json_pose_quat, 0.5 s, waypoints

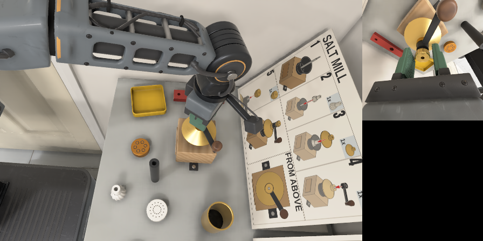R 669 159 931, 0 0 -100, -52 -85 0, 35. Camera 596 -111 1380, 5 49 -87, 100 5 8
{"arm": {"position": [0.669, 0.159, 0.931], "rotation": [0.001, -0.963, 0.270, -0.002], "gripper": 0.035}}

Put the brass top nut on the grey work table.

{"arm": {"position": [0.668, 0.159, 0.931], "rotation": [-0.001, -0.683, 0.731, -0.001]}}
